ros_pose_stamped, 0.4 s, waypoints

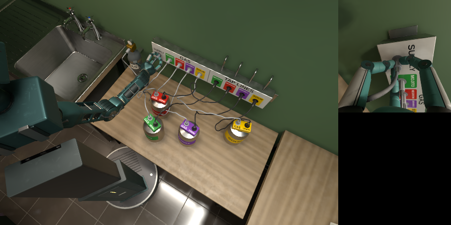R 443 -543 283, 57 -82 -10, -48 -43 77, 9, tips 0 -8 146, 18 10 150, -9 5 148. Base. Camera -354 -286 1293, 38 -15 -91, -41 -91 -2
pose: {position: {x: 0.4434, y: -0.5431, z: 0.2830}, orientation: {x: 0.741, y: -0.032, z: 0.405, w: 0.535}}
gripper: {position: 0.0093}
thumb: {thumb_x: 0.0000, thumb_y: -0.0076, thumb_z: 0.1462}
index: {index_x: 0.0179, index_y: 0.0103, index_z: 0.1495}
middle: {middle_x: -0.0092, middle_y: 0.0053, middle_z: 0.1480}
base: {forward: 0.0000, left: 0.0000, turn_left: 0.000}

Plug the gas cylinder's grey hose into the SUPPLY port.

pose: {position: {x: 0.4461, y: -0.5486, z: 0.2860}, orientation: {x: 0.742, y: -0.032, z: 0.403, w: 0.535}}
gripper: {position: 0.0424}
thumb: {thumb_x: 0.0000, thumb_y: 0.0223, thumb_z: 0.1222}
index: {index_x: -0.0274, index_y: -0.0164, index_z: 0.1026}
middle: {middle_x: 0.0308, middle_y: -0.0177, middle_z: 0.1029}
base: {forward: 0.0001, left: 0.0000, turn_left: 0.000}
